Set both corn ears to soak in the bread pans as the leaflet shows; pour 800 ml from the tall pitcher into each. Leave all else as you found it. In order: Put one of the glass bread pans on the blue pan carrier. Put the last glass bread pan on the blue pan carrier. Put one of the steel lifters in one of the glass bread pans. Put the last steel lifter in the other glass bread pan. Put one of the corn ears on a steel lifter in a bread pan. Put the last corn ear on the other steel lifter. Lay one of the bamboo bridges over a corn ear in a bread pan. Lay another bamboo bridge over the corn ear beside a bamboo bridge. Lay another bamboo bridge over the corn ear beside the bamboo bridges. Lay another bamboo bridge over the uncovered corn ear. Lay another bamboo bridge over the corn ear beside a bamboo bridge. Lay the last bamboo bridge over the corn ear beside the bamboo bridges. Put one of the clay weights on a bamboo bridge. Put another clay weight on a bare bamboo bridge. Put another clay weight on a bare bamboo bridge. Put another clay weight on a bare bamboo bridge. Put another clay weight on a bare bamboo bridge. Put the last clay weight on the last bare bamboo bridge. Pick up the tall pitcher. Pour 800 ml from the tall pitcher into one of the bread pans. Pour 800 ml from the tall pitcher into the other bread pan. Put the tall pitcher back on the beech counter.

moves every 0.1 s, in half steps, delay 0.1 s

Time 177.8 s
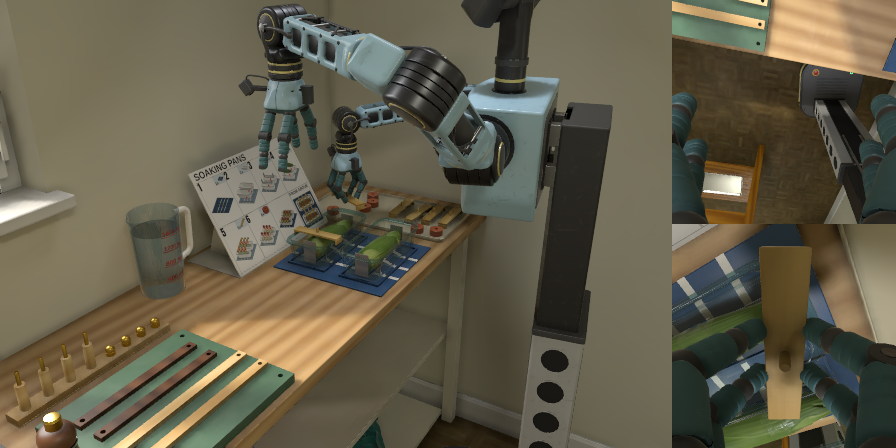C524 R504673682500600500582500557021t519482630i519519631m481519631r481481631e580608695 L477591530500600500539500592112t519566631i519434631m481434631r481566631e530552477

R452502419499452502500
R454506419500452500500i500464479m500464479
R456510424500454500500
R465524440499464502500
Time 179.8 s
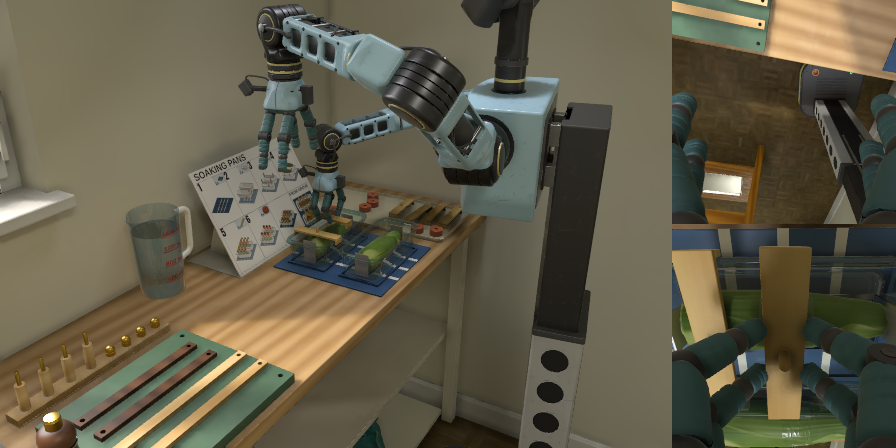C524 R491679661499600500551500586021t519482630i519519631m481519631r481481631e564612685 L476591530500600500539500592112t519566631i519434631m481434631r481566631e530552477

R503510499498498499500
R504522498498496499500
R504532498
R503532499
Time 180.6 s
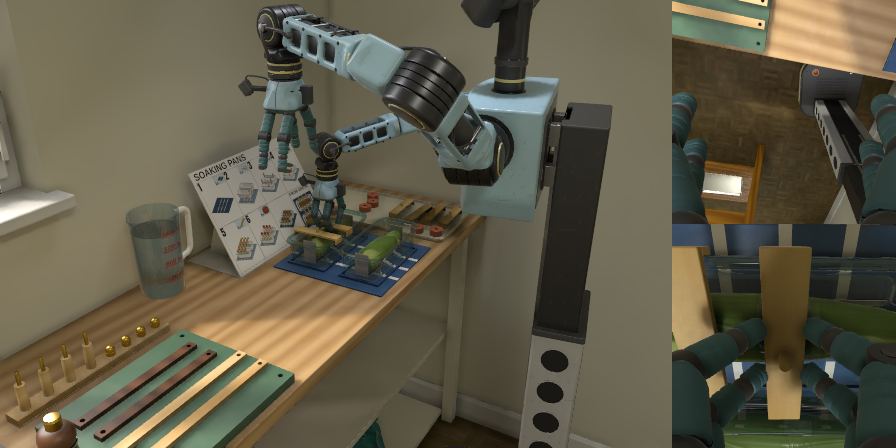C524 R491685661500600499550501587021t519482630i519519631m481519631r481481631e563615684 L476591530500600500539500592112t519566631i519434631m481434631r481566631e530552477

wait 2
Rt500512496i500480492m500480491r500520492
Rt500501500i500501500m500501500r500501500
Rt500498500i500502500m500502500r500498500
Rt500496500i500504500m500504500r500496500
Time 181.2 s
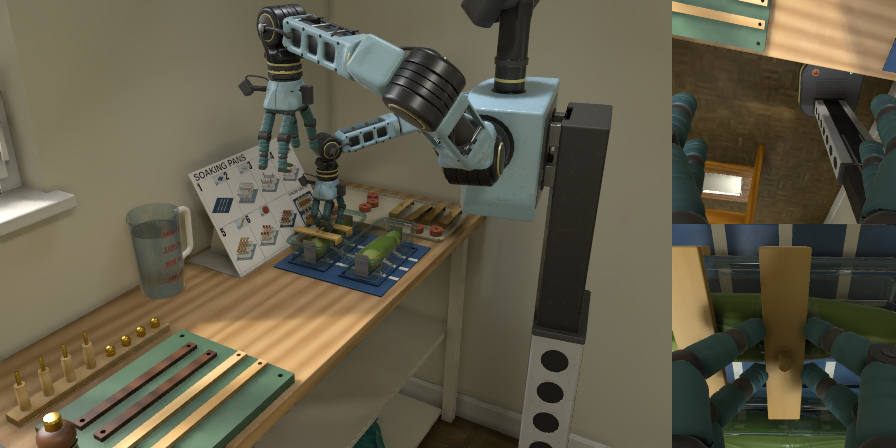C524 R491685661500600499550501587023t519481630i519520631m481520631r481481631e563615684 L476591530500600500539500592112t519566631i519434631m481434631r481566631e530552477

Rt500494500i500505500m500505500r500494500
Rt500493500i500505500m500506500r500494500
Rt500496500i500503500m500504500
Rr500498500
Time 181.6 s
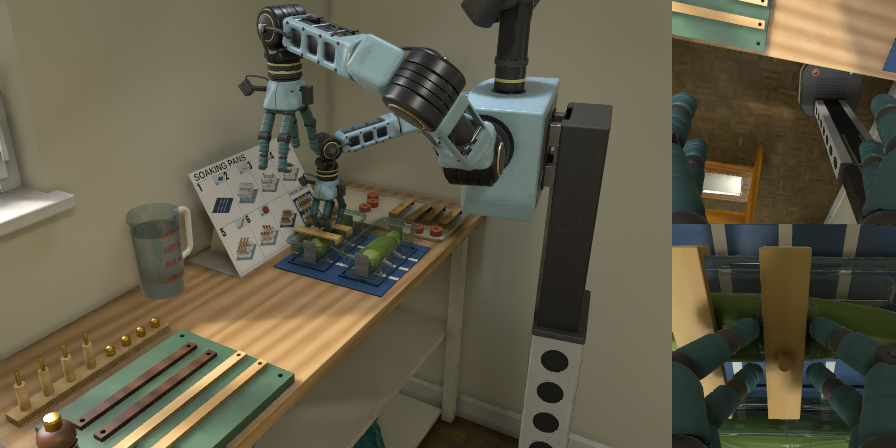C524 R491685661500600499550501587034t519475630i519526631m481525631r481475631e563615684 L476591530500600500539500592112t519566631i519434631m481434631r481566631e530552477

R503488502t500500501
R503466502
R515452514500508500500
R531456534500522500500
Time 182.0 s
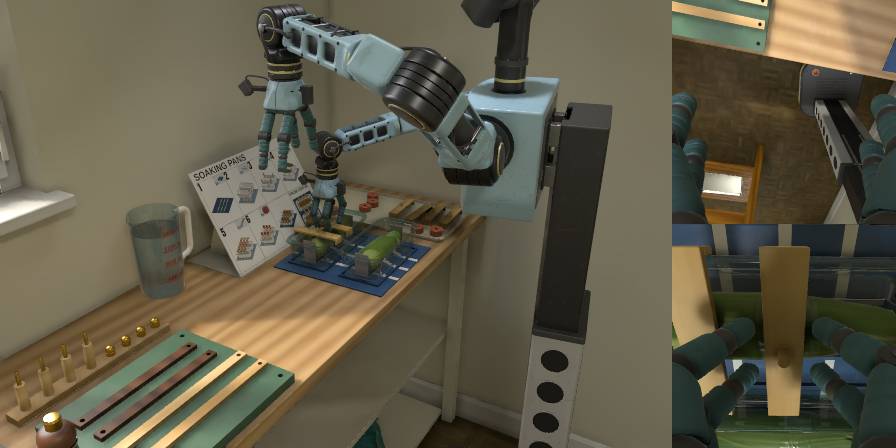C524 R491683661500600499550501587037t519473631i519527631m481527631r481473631e564614684 L476591530500600500539500592112t519566631i519434631m481434631r481566631e530552477

R547472553500536500500
R557488567501544498500
R563498573501546498500
R566502575501548498500
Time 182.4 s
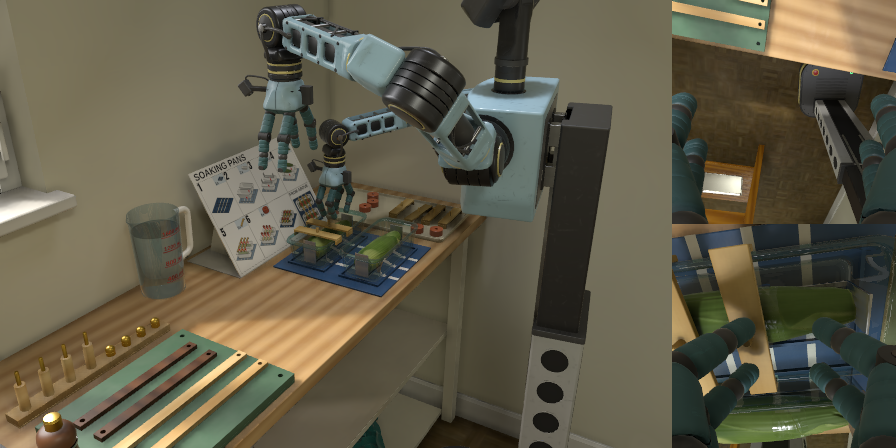C524 R497678668500600500564500577037t519473631i519527631m481527631r481473631e571611690 L476591530500600500539500592112t519566631i519434631m481434631r481566631e530552477

R566502575500550500500
R566502575500550500500
R566502575500550500500
R566504575500548500500
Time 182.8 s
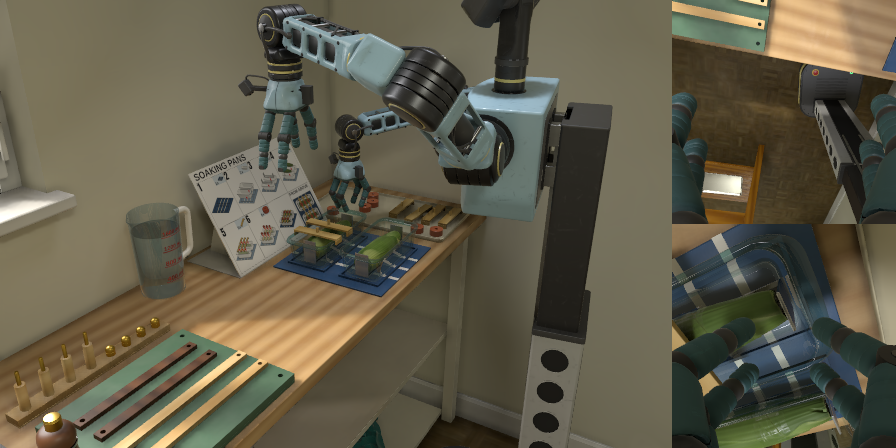C524 R508678681500600500583500556037t519473631i519527631m481527631r481473631e583610696 L477591530500600500539500592112t519566631i519434631m481434631r481566631e530552477

R566502575501548498500
R566504575501550498500
R564502574500550500500
R565502572500550500500
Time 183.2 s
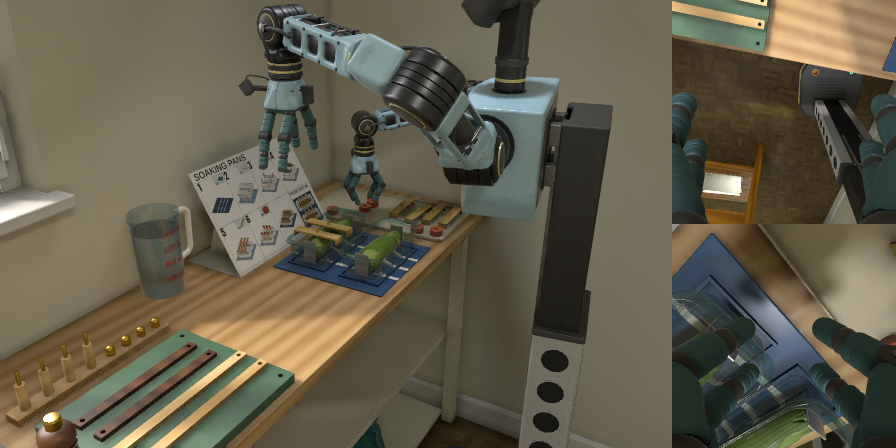C524 R519679694500600500595500530037t519473631i519527631m481527631r481473631e594608699 L477591530500600500539500592112t519566631i519434631m481434631r481566631e530552477

R564502574500548500500
R564502574500548500500
R564504574501548498500
R566504575501550498500
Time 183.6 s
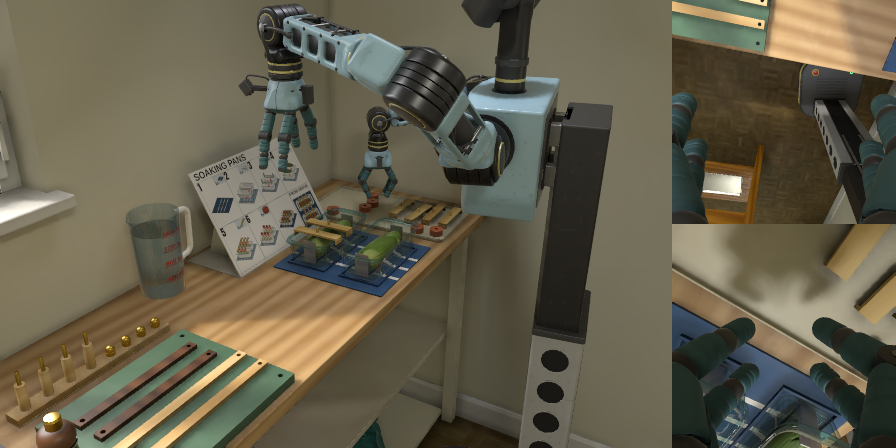C524 R529679707499600500600501502037t519473631i519527631m481527631r481473631e604605700 L477591530500600500539500592112t519566631i519434631m481434631r481566631e530552477

R564504574501550498500
R567506573500550500500
R564512574502548501500
R564522574502548501500
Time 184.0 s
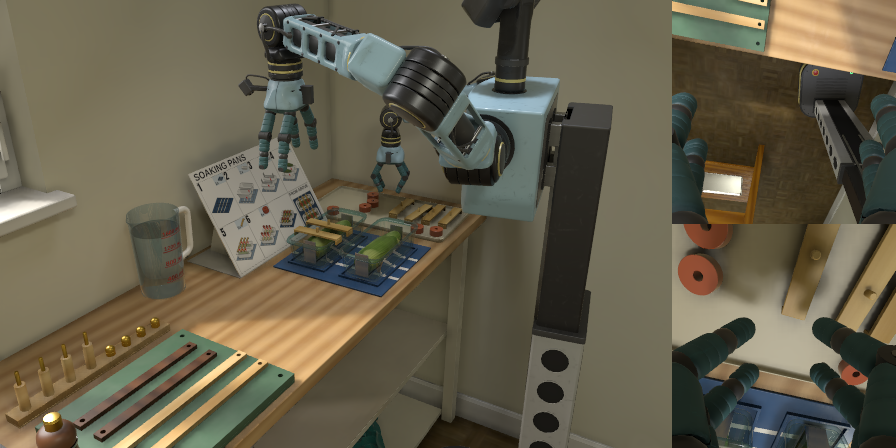C524 R540680719500600500596500473037t519473631i519527631m481527631r481473631e611603701 L477591530500600500539500592112t519566631i519434631m481434631r481566631e530552477

R554538560500540500500
R535554539501526498500
R517552518
R507534504
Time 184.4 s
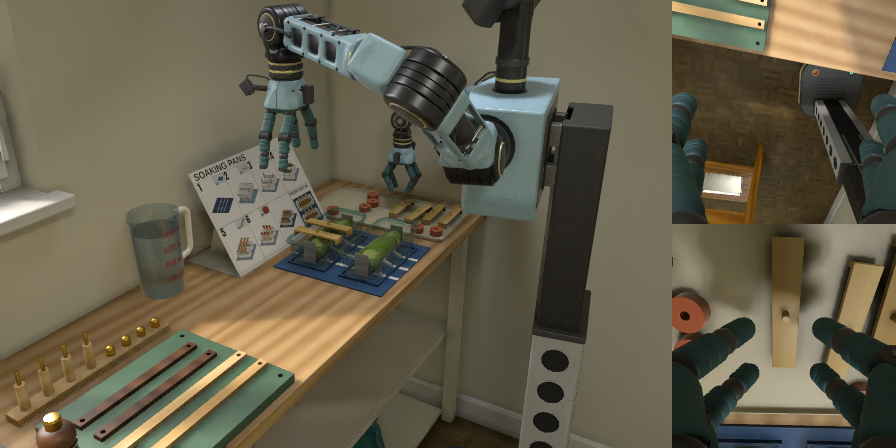C524 R549686730500600499587500451037t519473631i519527631m481527631r481473631e614603700 L477591530500600500539500592112t519566631i519434631m481434631r481566631e530552477

R503514499502502501500
R502502497
hold
hold
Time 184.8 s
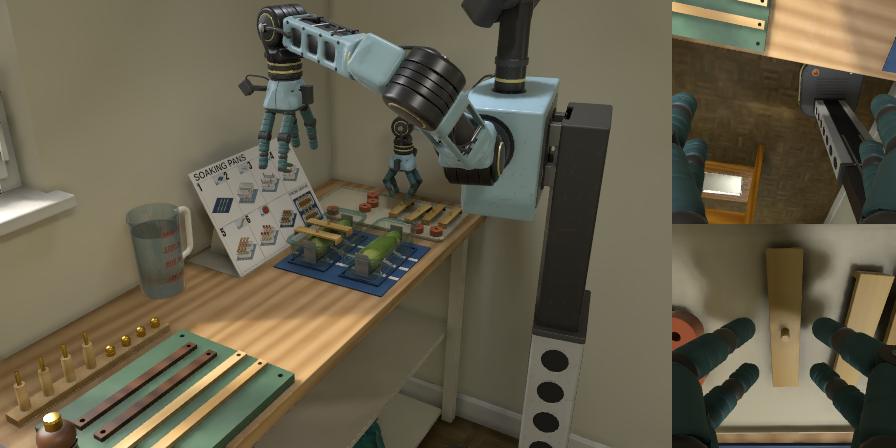C524 R550691731500600500586500449037t519473631i519527631m481527631r481473631e613605700 L477591531500600500539500592112t519566631i519434631m481434631r481566631e530552477

hold
hold
R499498497
hold
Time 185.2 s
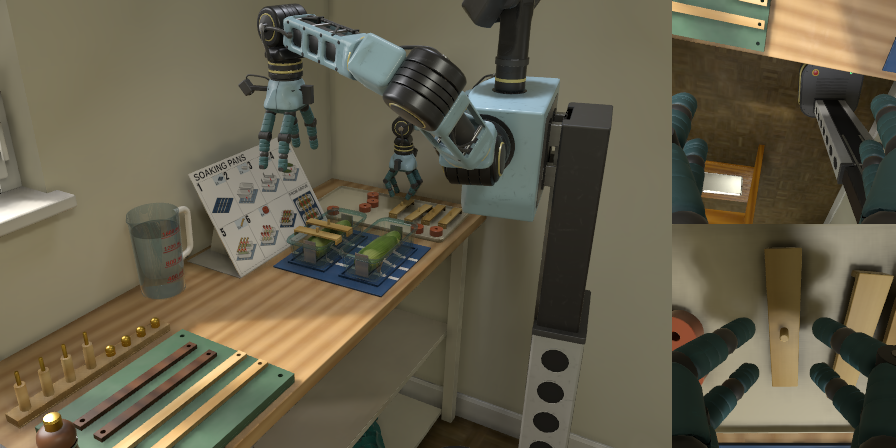C524 R550691731500600500586500449037t519473631i519527631m481527631r481473631e613604700 L477591531500600500539500592112t519566631i519434631m481434631r481566631e530552477

R499498497
hold
hold
R501512498
R502526497e485504502
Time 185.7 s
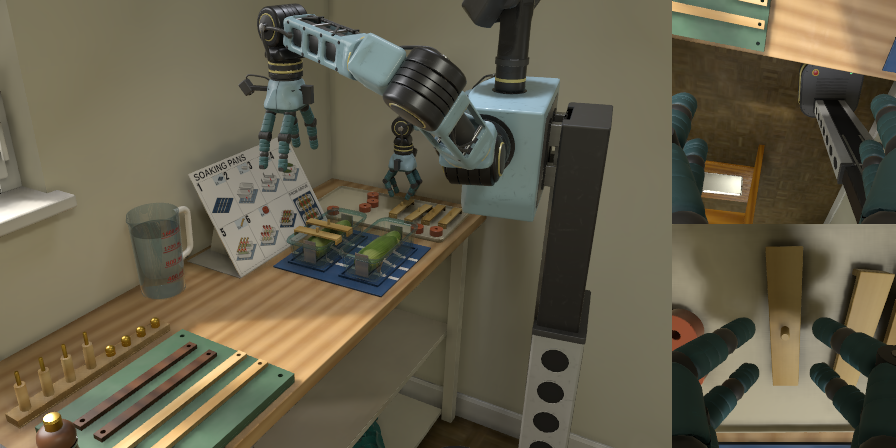C524 R549691731500600500586500449037t519473631i519527631m481527631r481473631e613605700 L477591530500600500539500592112t519566631i519434631m481434631r481566631e530552477

R502538497e480510502
R502542497500500500500
R503540499
R503536499
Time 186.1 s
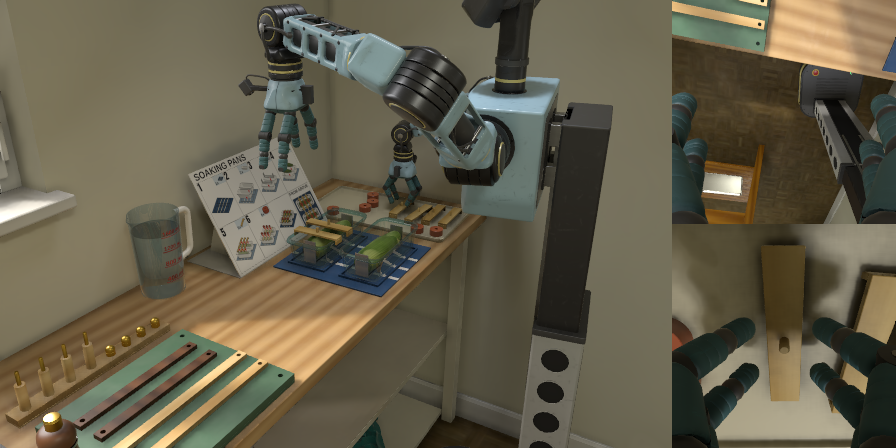C524 R550697731500600500586500449037t519473631i519527631m481527631r481473631e611606700 L477591530500600500539500592112t519566631i519434631m481434631r481566631e530552477

R503524499
R502512497
hold
Rt500506500i500495500m500495500r500505500
